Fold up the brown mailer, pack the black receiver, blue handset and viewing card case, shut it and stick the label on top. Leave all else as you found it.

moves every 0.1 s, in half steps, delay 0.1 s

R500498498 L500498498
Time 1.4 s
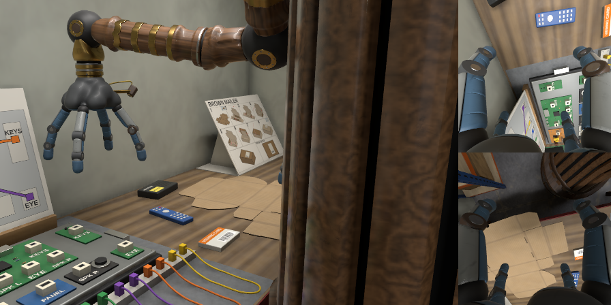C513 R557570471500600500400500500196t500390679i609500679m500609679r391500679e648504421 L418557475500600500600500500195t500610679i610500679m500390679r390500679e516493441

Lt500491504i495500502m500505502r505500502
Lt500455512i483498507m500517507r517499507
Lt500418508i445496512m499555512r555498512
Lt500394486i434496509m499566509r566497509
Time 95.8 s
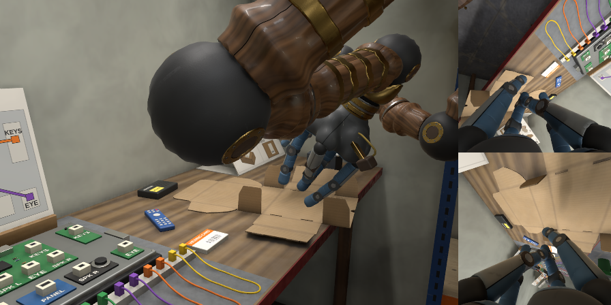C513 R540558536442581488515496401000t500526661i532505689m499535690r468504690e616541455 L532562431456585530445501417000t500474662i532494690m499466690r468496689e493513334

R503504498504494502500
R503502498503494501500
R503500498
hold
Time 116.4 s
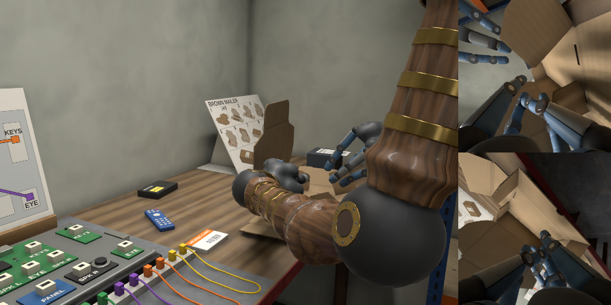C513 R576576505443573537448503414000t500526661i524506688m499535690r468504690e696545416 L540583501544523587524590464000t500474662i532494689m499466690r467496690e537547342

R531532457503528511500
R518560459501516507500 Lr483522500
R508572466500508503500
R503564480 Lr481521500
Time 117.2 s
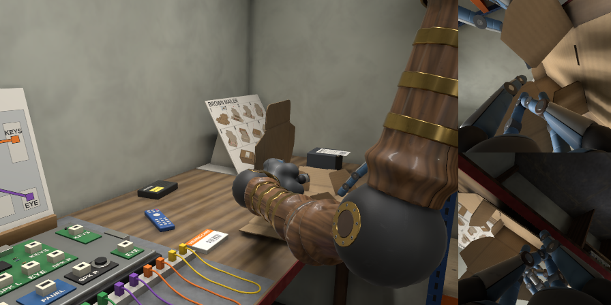C513 R580592496446567551431499427000t500526661i525506688m499535690r468504690e704540402 L540583500544523587524590464000t500474662i532494689m499466690r470497689e537547342

R479462510i507500501 Lr480521502
R479466510i507500501 Lr480521502
R479474510i507501500 Lr480521502
R477478512i506502500
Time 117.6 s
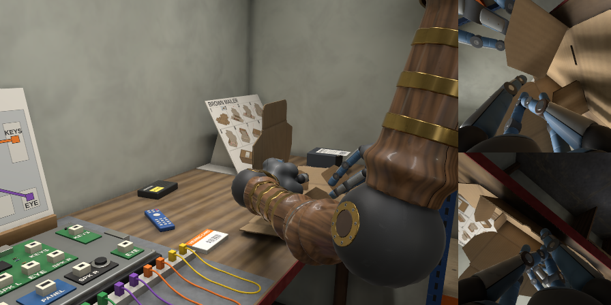C513 R575585498446568550431500427000t500526661i529504689m499535690r468504690e699542406 L540583501544523587524590464000t500474662i532494689m499466690r466496690e537547342

R475480512501500501500i506503499
R475484512
R473486510i500505498
R475490509i496506497 Lr485523500
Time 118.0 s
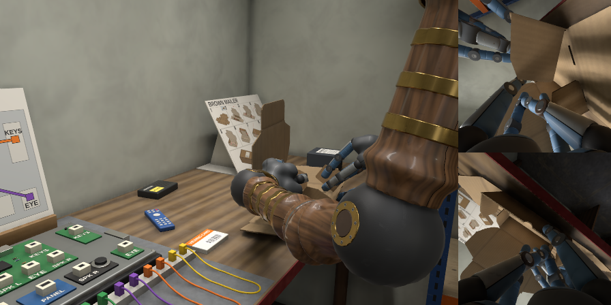C513 R570581501446567551431500427000t500526661i538502690m499535690r468504690e694545409 L539583501544523587524590464000t500474662i532494689m499466690r464495691e537547342

R476494510i494507498
R477496509i492507498 Lr486523500
R480496509i492508498
R482498507i491508498 Lr484523501
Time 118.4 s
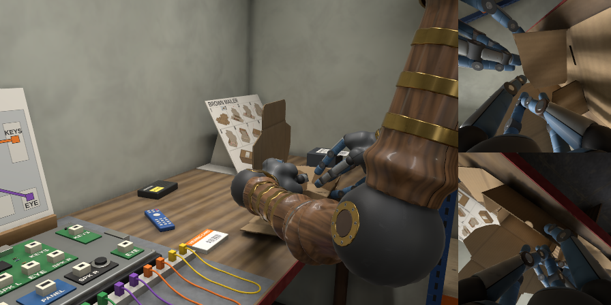C513 R566579503446567551432500427000t500526661i540502690m499535690r468504690e690546411 L539583501544523587524590464000t500474662i532494689m499466690r468496689e537547342

R487500504i490508498 Lr484523501
R492500500i490508498 Lr484523501
Ri490508498 Lr483524502
Ri490507498 Lr482524502
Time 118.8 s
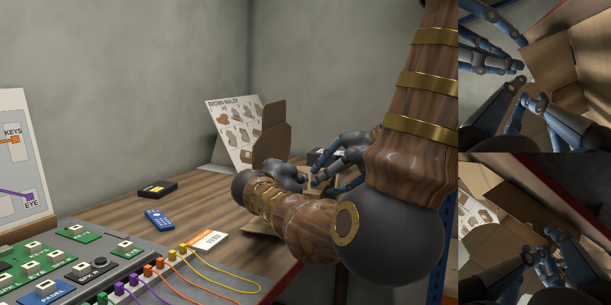C513 R564579504446567551432500427000t500526661i538505690m499535690r468504690e688547412 L539583501544523587524590464000t500474662i532494689m499466690r470496689e537547342

Ri490507498
Ri489506498
Ri491506498
Ri490505497
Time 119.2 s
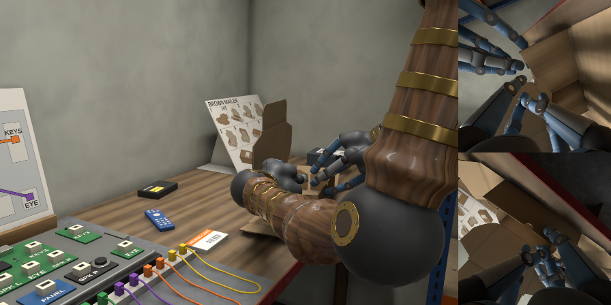C513 R564579504446567551432500427000t500526661i535506690m499535690r468504690e688547412 L539583501544523587524590464000t500474662i532494689m499466690r468496690e537547342

hold
Ri490504497 L497524497504502496500r484524501
L497528494514506508500
L497530494521508515500
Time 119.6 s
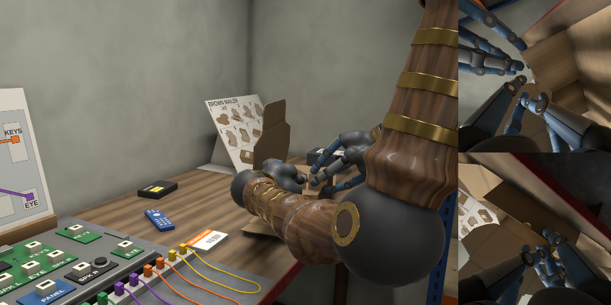C513 R564579503446567551432500427000t500526661i532507689m499535690r468504690e688547412 L539583501544522587522591466000t500474662i532494689m499466690r468496690e537547342

Ri493503498 L497530494523506517500r486524500
L497530494524506518500
Ri495502499 L496530493524506518500r488524500e523506520
R499500501i497502499 L494526494519506513500r489524500e507502515
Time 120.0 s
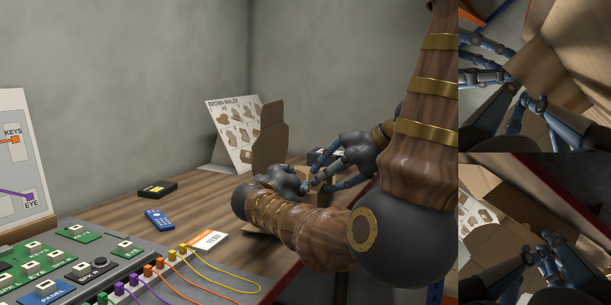C513 R564579503446567551432500427000t500526661i528507689m499535690r468504690e688547412 L540585500545516588502598482000t500474662i532494689m499466690r465497690e542548344

Ri497501499 L494520494509504503500r491522499e502502513
Li500503500r493519499
Ri499500499
Li501504501r493517500
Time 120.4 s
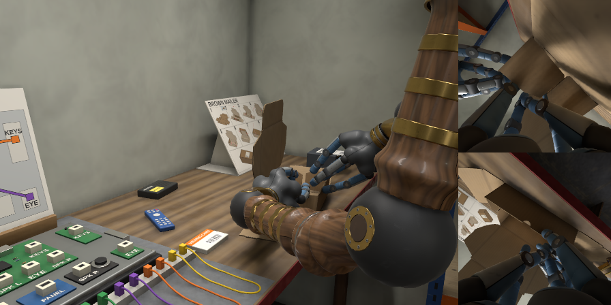C513 R563579504446567551432500427000t500526661i529507689m499535690r468504690e688547412 L540586500546513588493599489000t500474662i531492689m499466690r460502691e541548344

R514494503496496496500i499500500 Li502505501r494516500
R545482511489488489500i498500500 Lr497515499
R564474523483478480500i502499501 Li502506500r501514499
R560478545476470473500i503498501 Li501506500r502513499
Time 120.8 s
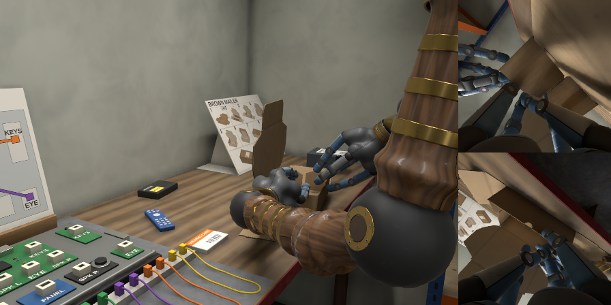C513 R568577505447571546434500424000t500526661i529507689m499535690r468504690e688547413 L540586500546513588493599489000t500474662i533492690m499466690r458501691e541548344

R549482562471468469500 Li499507500r501512499
R542484569474472472500 Lr504511499
R540486573477478475500i501500500 L496520496i498508500r504511499
R542490580481484479500 Li498508500r505511499
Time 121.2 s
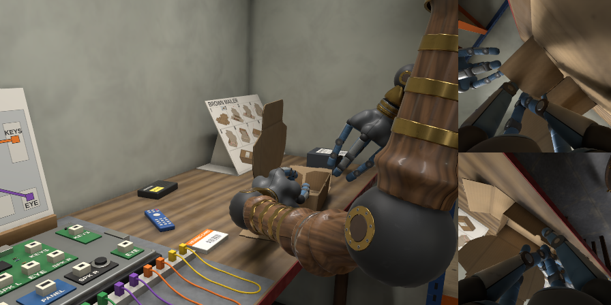C513 R580573516455587521452496412000t500526661i531505690m499535690r468504690e671551425 L540586500545513588494599489000t500474662i533492690m499466690r463499691e541548344

R542492589486490483500 Li499508500r504512499
R542494594489496486500 Li499508500r503512499
R542494594491500489500 Li499508500r505512498
R541494593493500490500 Li500508500
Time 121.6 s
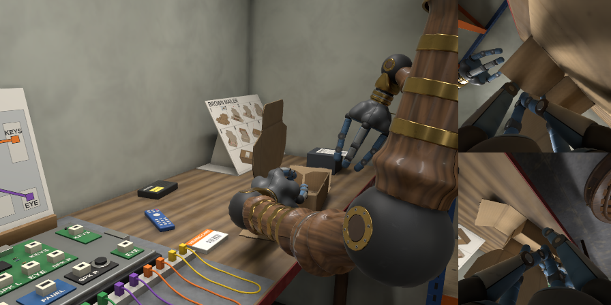C513 R590572535464593507459491409000t500526661i532505689m499535690r468504690e649550442 L539587500545513588494599488000t500474662i532494690m499466690r465498691e541548344

R538496587494500489500 Lr504512498
R523496554497500492500 Li501508500
R509498517 Li501509500r502511499
Li502509500r500511500
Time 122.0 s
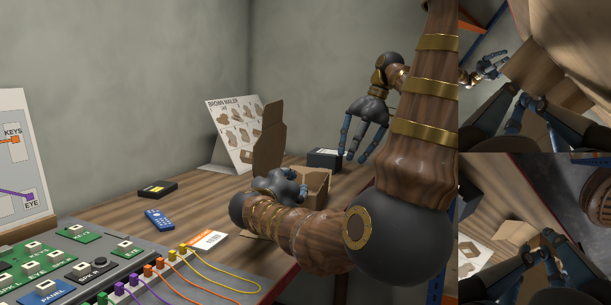C513 R597571552470595501459488409000t500526661i532505689m499535690r468504690e637545457 L539587500545513588494599488000t500474662i530494689m499466690r470497689e541548344

hold
hold
Li501509500r502511500
R499500501 Lr501511500
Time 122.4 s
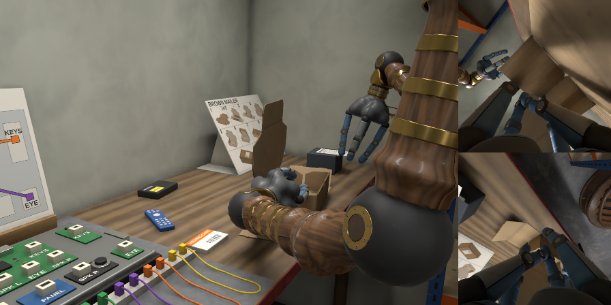C513 R597571552470596502459489409000t500526661i532505689m499535690r468504690e637545456 L539587500546513588495599488000t500474662i530494688m499466690r469497689e541548344

R499500501 Li501510501
R499500501 Li500510501
R500500500 Li501510501
Li504509501
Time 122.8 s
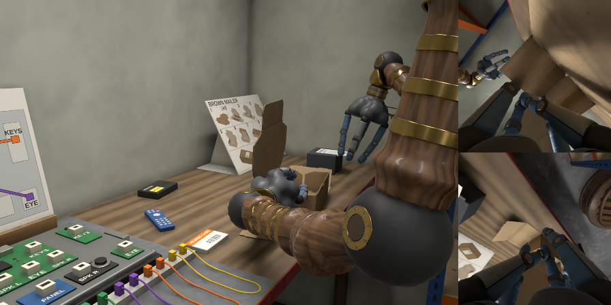C513 R597572552470596502459490409000t500526661i532505689m499535690r468504690e637545457 L539587500546513588495599488000t500474662i529495689m499466690r467497690e541548344

Li505509501r503510499
R495502523501500499500e479490516 Li505509501
R482508564501498496500 Li505509501
R473514591501496493500
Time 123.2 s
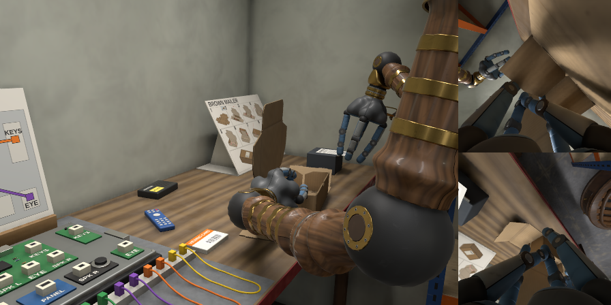C513 R596572556471596503459490409000t500526661i532505689m499535690r468504690e635544458 L539587500546513588495599489000t500474662i532495689m499466690r468497690e541548344

R473514599504496493500
R473514599504496493500
R473512599504498493500 Li503509501
R468518589504498487500 Lr501511499
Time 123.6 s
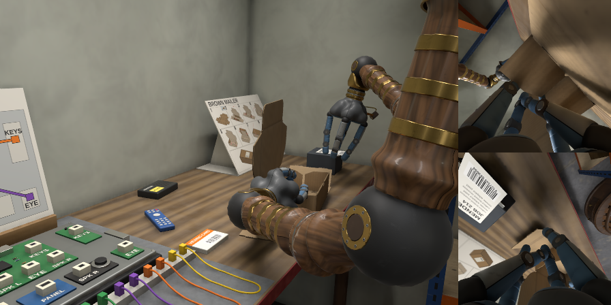C513 R590576579476597502462492408000t500526661i532505689m499535690r468504690e625534475 L539587500546513588495599488000t500474662i533495690m499466690r469496689e541548344

R460530570504498479500e462442561
R458540549503498477500e464446548
R468546524503500483500 Lr501510500
R485544507503500489500 Lr499510501
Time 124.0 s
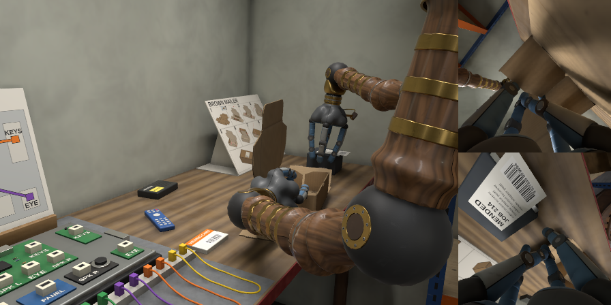C513 R582584593490599501463497407000t500526661i532505689m499535690r468504690e617520491 L539587500546513588495599488000t500474662i534495690m499466690r470496689e541548344

R496526499503500494500 Lr500511500
R500506497 Lr500511500
hold
hold
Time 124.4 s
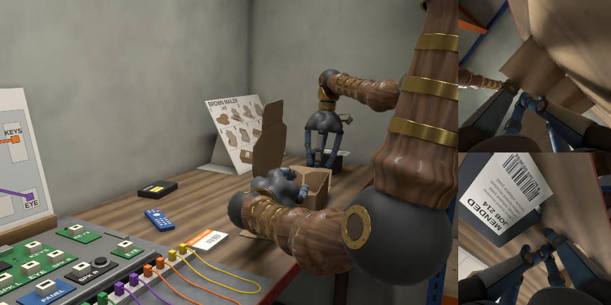C513 R581588593493600502463499407000t500526661i532505689m499535690r468504690e616519492 L539587500546513588495599488000t500474662i534495690m499466690r468497690e541548344

R496500490
R493502482499500501500
R494508480486500506500
R494516483472500509500
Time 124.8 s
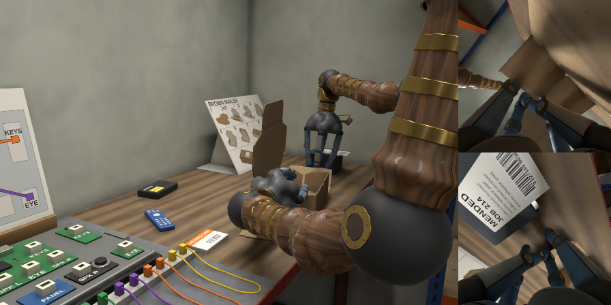C513 R580589591492600500463497407000t500526661i532505689m499535690r468504690e616520490 L539587500546513588495599488000t500474662i534495690m499466690r468497690e541548344

R494518486466498512500m500498500 Li502509500
R491522480465498513500m500498500
R485528466468498510500t500501499m500501500 Li501509500
R483526461476498507500m500501500
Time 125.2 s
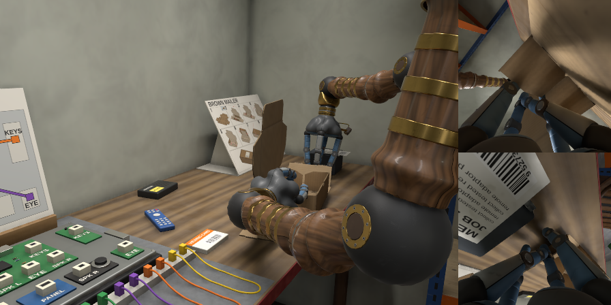C513 R578594586484595475465471411000t500525663i532505689m499532690r468504690e617508504 L539587500546513588495599488000t500474662i532494689m499466690r468496690e541548344

R485516458487500507500 Li502510500
R485508458t500501498m500499499
R488492461501500501500m500499499 Lr501511499
R488472466504500501500t500502499m500501500 Li502510500
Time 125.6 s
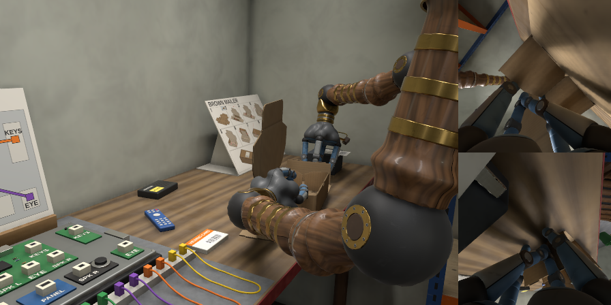C513 R574597577480592467467462414000t500525662i532505689m499532689r468504690e618508504 L539587500546513588495599488000t500474662i531495689m499466690r468497690e541548344

R488460466507500499500t500503498m501504501 Li504510501
R485454461508500497500t500502498m501506502 Lr501511500
R481452454513500493500t500500499e480542432 Lr502511499
R478456445517500491500 Lr501511500
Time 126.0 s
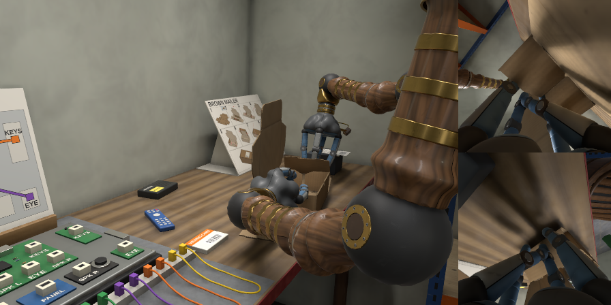C513 R572587571481595474466469411000t500525662i532505689m498529688r468504690e615519491 L539587500546513588495599488000t500474662i531494689m499466690r469497689e541548344

R475460439521500490500t500502497 Li501510501
R475468437524500487500
R470476437527500487500 Li502510501r500510500
R468482441528500488500t500502498
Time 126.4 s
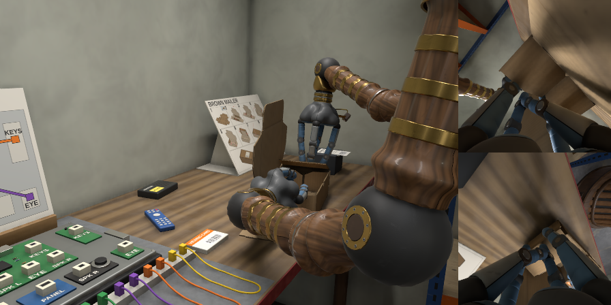C513 R567578559489599492463489408000t500524662i532505689m499530688r468504690e613530473 L539587500546513588495599488000t500474662i532495690m499466690r468497690e541548344

R477488461523500488500t500502498m501506502
R487492482517502489500m500506502 Li503509500
R491500486515502487500
R490508482517500489500t500502498m500503501 Li502509500
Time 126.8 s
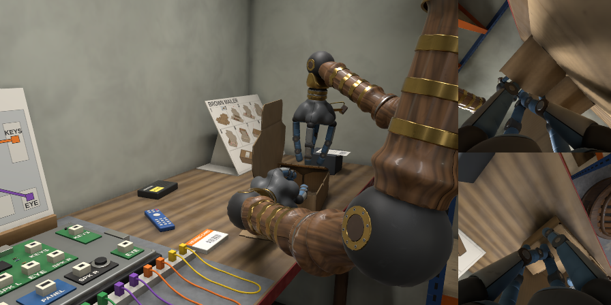C513 R563575553498600509463507408000t500524662i532505689m500531689r468504690e616536462 L539587500546513588495599488000t500474662i532495689m499466690r468496690e541548344

R490510479517500489500m500504501
R491510477518500487500t500502498 Li503509501
R493510482521500487500m500505501
R494510486524502487500 Li503509501r500510499
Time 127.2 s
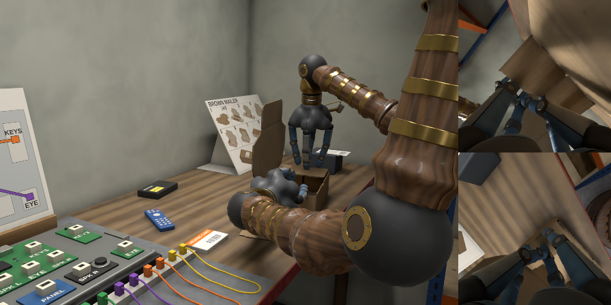C513 R561576549507597522464523410000t500524662i532505689m499532689r468504690e618539456 L539587500546513588495599488000t500474662i532495690m499466690r468496690e541548344

R496510487525502488500m500504501
R496510487525500488500m500503501 Lr499510500
R496512487525500488500t500502498m500502501 Lr501510500
R494512489523500491500 Li501509500r501510500
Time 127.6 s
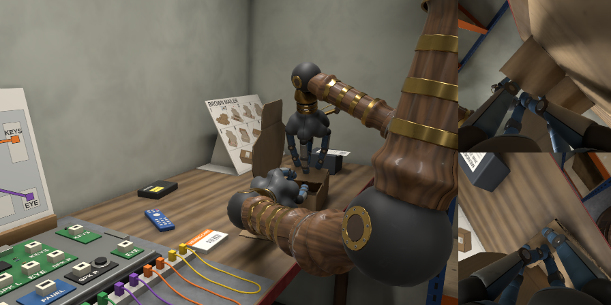C513 R560578546515591539466542416000t500525661i531504689m499533690r468504690e622542450 L539587500546513588495599489000t500474662i533495690m499466690r469497689e541548344

R487514487504500501500m499501500 Lr499510500
R479518487485498510500i501502500m499500500r499500500
R483520492476498513500
R491522494473500513500i501504500e480490512
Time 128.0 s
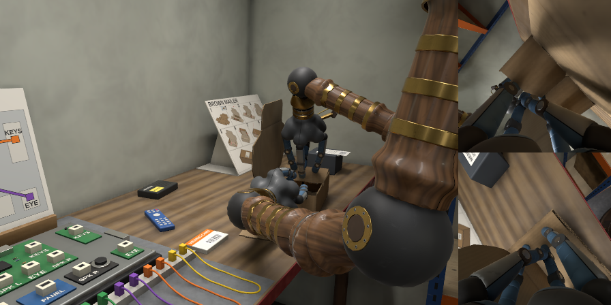C513 R556580543514591538466540415000t500525661i532503689m499535690r468503690e622542449 L539587500546513588495599488000t500474662i531495689m499466690r470497689e541548344

R496524496473500513500t500502498m500499499
R496528496475500512500i502506501
R501522501485500507500i503506501 Li503508501
Rt500502499m500502500
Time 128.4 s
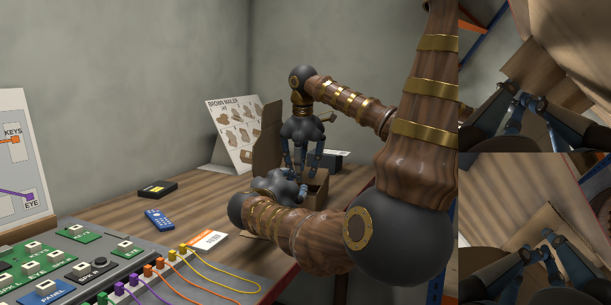C513 R554583541507598521463522410000t500526660i531506690m499534689r470502689e618540452 L539587500546513588495599489000t500474662i531495689m499466690r469497689e541548344

Rt500502498i504502501m500503501 Lr499510501
Rt500502499i504500501r496502501 Li502508500
R504518501t500503498m500497500 Li502508500r499510501
R504532499493500499500i505499501m500495499r495502501 Li502508500
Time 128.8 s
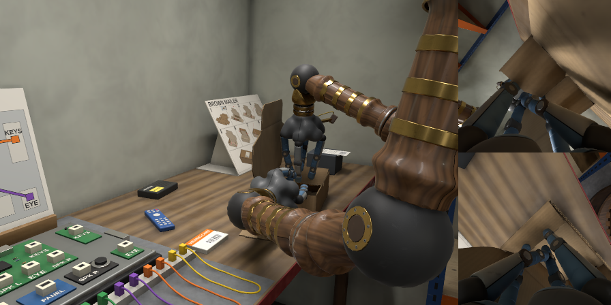C513 R554583541505598521463521409000t500528659i531508690m499538690r471502689e618540452 L539587500546513588495599488000t500474662i532495690m499466690r466496691e541548344

R503544494490500499500t500501499i505498501m500498500 Lr503510499
R506552500i504498500m500498500r494501501 Lr508510498
R511556508i505497500r493499502 Lr502510499
R517560520500500497500t500501500i505496501m500495499 Li502508501r497509500
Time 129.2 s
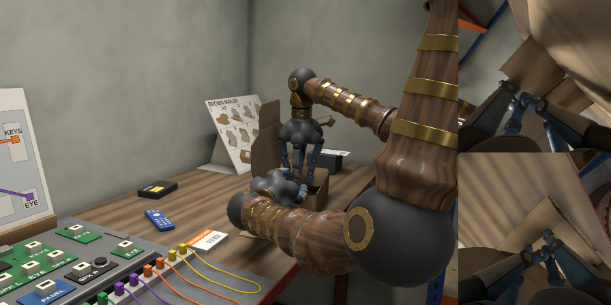C513 R553586540505598517464518409000t500528659i531509690m499537691r473507688e617539453 L538587499546513588495599489000t500474662i532495689m499466690r472497689e541548344

R521566529i506494501r489496503
R526568537499502499500t500501499i506493501r488495503 L506520503r494508500
R529570539497502500500t500500499i506490501r486490504 L504522507i501507500r493507500
R527570535500502497500t500499501i507486501r485485505 L504526507r492507500
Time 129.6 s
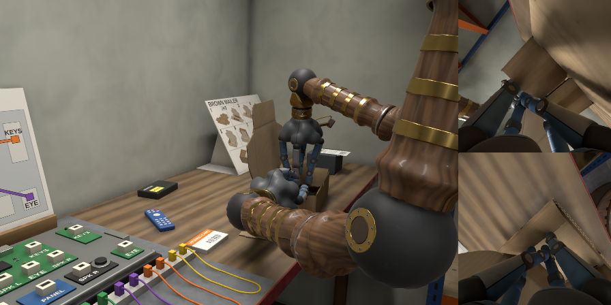C513 R553586542504599515464515408000t500528660i531520688m499536691r475517686e616538455 L539587499546512588495599489000t500474662i532495690m499466690r472498689e542548345

R527570535508502494500t500502498i507481501r485480505 L504526507r492507500
R499508507500500500500i509477501r482476506 L497506509499500499500r492508499 B500500500
R499508504497500500500t500502498i506472502r481471506 Lt500498499i505509501
R499510510i503483500m500497499r485481503 Lr495508499
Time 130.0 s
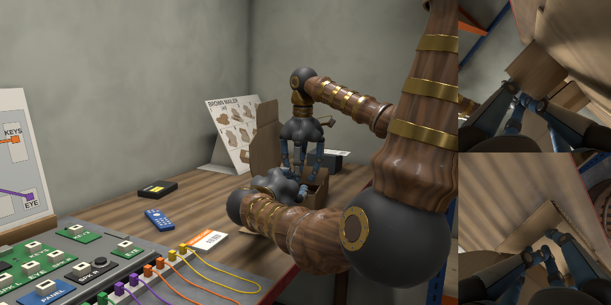C513 R553586543503600510464510407000t500528660i536507688m499536690r467507690e615537457 L539587500547516587494599486000t500474662i532496689m499466690r468497688e540548345

Ri503487500r485485502 L500508494t500497498r495508500
Ri502489500r487487502 Lt500496496i502506501
Ri502493501m500499500r489490501 Lt500498498i500505500r497507501
R504510507t500497503i502494502r491492501 Lt500498498r498506501
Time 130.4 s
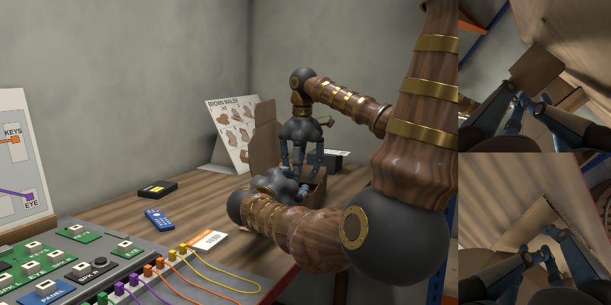C513 R553586543503599511464511407000t500528659i535498687m499536690r464500691e615537457 L539586500546514587494599487000t500473661i536497690m499465690r464498688e540548345

Lt500497498i497504500r500506501
Rt500497502i501495501r492494501 Lr501505501
Rt500500499i501496501m500497499r494495500 Li496503499
Rt500501499i501497501r494496500 Li495503498r502505501
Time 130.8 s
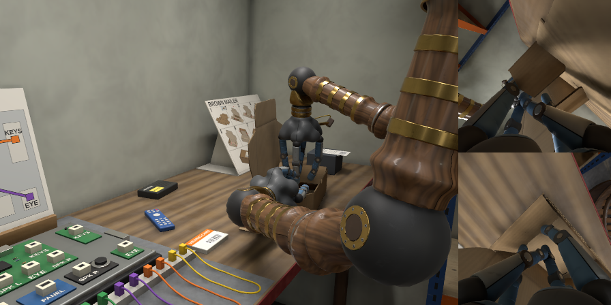C513 R553586543504599511464512407000t500525662i534498689m499536690r463499691e615537457 L539586500546514588495599487000t500473661i535497691m499465690r462498689e541548345

Rt500502498i500498501r494497501 Li496502499
Rt500503499i500499501m500498500r494498501 Li500502500r503505500
Rt500502499i500500501r495498501 L503508500r503505500
Ri500501501r498499500 L503508508503500500500m500502500r504505500
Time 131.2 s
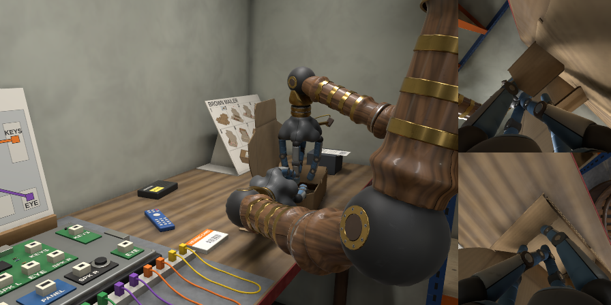C513 R553586544505599511464512407000t500527661i533499690m499536690r462500691e615537457 L538586500546514588494599487000t500473661i532496690m499465690r462497691e541548345

Ri501502501m500496499r499499500 L506508520506500500500i500502500r506505499
Ri503503501r500499500 L509506525507500499500m500503499r509504498
Rt500503498i496503499r499500500 L510506524506498497500r506504499
Rt500502499i495503498r500501500 L507508515i501503500r503503500
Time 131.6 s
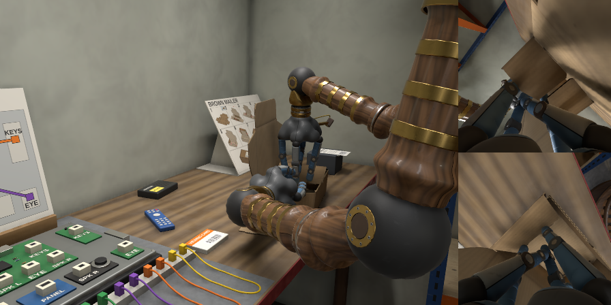C513 R553586544504599512464512407000t500527661i533502690m499535690r464501690e615537457 L539586504547512588495599490000t500473661i531495689m499464690r471498689e544549350

Rt500503497i497502499r501500500 Lm500501500r501502500
Rt500502498i504502500m500498500r501500500 L506508500506500500500i502503500m500501500r497502501
Rt500501498i504501501r502500500 Lr498502500
Rr503499499 Lr496502501
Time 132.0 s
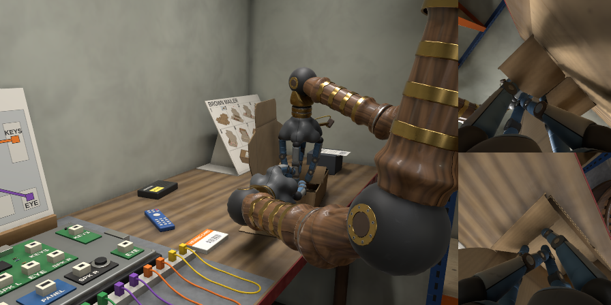C513 R553586544503599512464512407000t500528661i530505689m499537691r465503690e615538456 L539586506546512588495599489000t500472661i530494689m499464690r470498690e545549352

Rt500501499m500496499 Li501504501r500502500
Rt500505495r504499499 Li503505501r500502500
Rt500505495i502499500r504498499 L504510499r499502500
Rt500503496 L503514500i503505501r500502500
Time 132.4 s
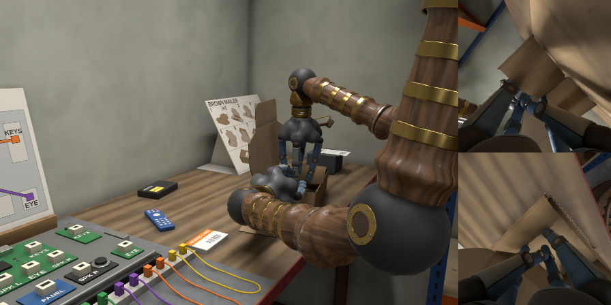C513 R553587544503599512464512407000t500528660i531506689m499536690r465504690e615537456 L539586506546512588495599489000t500472661i531494689m499464690r470497690e545549352

R506508503503502497500t500503497r505498499 L503520500
R504516504508504494500t500502498i503499501 L503522500i502506501r499504500
R506524508511504491500t500501499r505497499 L503524500i501508501r499506500
R509532511t500502498i503498501m500498499 Li500510500r499508500
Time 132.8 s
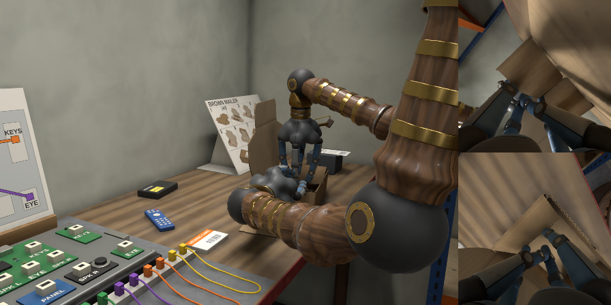C513 R553587544506599516463517408000t500528660i531506689m499536690r467506689e615537456 L539587506546514588495599487000t500472661i534490690m499464690r472492689e544549352

R513540515r504495500 Li501511501r497509500
R516546521m500499500r503494500 Li502512501r495510500
R517550522i501496500r502493500 Li501513500r493511501
R517550520i501494500r503491499 Li499514500r491512502
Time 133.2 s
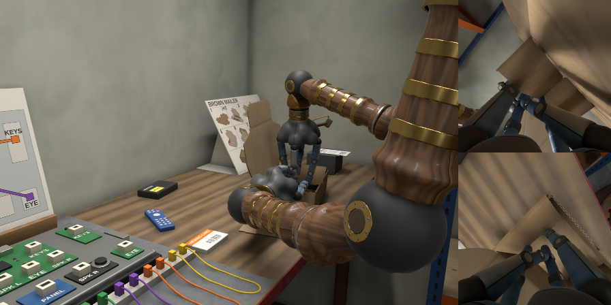C513 R553587545507598517464519409000t500528660i533510690m499536690r470509689e615537456 L539587506546514587495599487000t500472661i537490691m499464690r474492687e544549353

R519548515r500490500 Li501515500r491512503
Ri499491500m500497499r500489500 Li500515500r491513503
Rr498488501 Li500516500
Ri498490500 Li500517500r496514501
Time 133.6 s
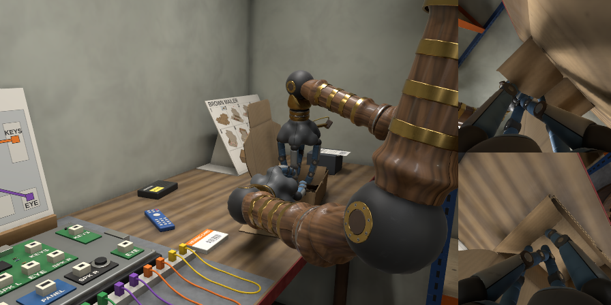C513 R553588546506598517463518409000t500528660i534512689m499536690r471509689e615537457 L539587506546514588495599487000t500472661i531491689m499464690r470493689e544549353

Ri498489500m500498500r498487501 Li501517500r495514501
Rt500503498i497488500r497486501 Li502517500r494514501
Ri497487500r497485501 Li502518500r494514501
Rt500504497i497486500m500496499r496484501 Li503518500r494515501
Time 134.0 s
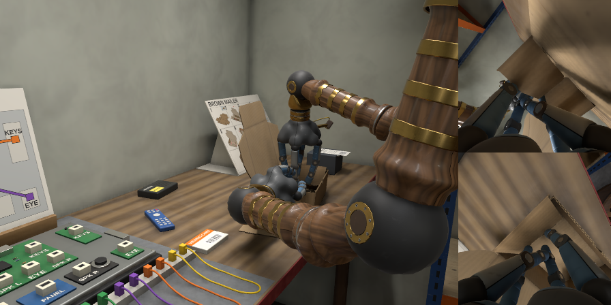C513 R553588545505598517464518409000t500528660i533511689m499537690r471509689e615537457 L539587506546513588495599488000t500472661i530492689m499464690r470495689e544549353

Rt500502499i497485500r496483501
R513532507t500501499i496484500m500497499r496482500 L500522500i503518500
R508518497t500499500i496483500m500498500r495481500 L500518500i506518501
R507504496t500498501i497485500 L500512500r493515501
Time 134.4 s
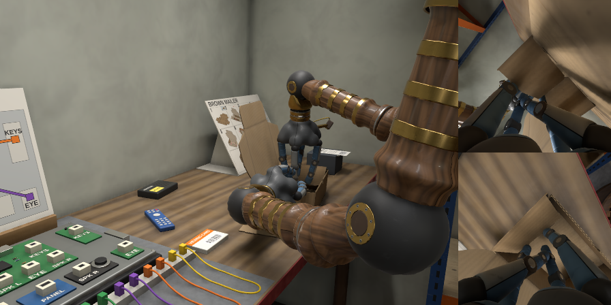C513 R553588544505598517464517409000t500529660i532506689m499537690r469504689e615538456 L539587506546513588495599488000t500472661i528493688m499464690r470496689e544549353

R506490497503502494500t500500499m500498500r498486500 L501508499i507518502
R504476499t500499501m500495499r498488500 L501506496
R503468497i498493499r500491500 L503504494i503515500r493510501
R500472497t500501500i502508500r500495500 Li502512500r494508501
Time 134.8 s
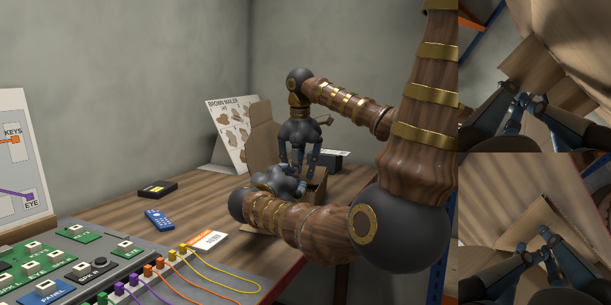C513 R553585543507598517463519409000t500527661i529493689m499536690r466491689e616538455 L539585507546511588495599490000t500472661i533500690m499464690r467501689e546550353

R501486499t500501499i503511500r501498500 Li503511500
Rt500502498i504511501r501503500 Li503510500r497506501
R501502501t500502497r501505500 Li502509500
Rt500501499r501507500 Li502508500r501505500
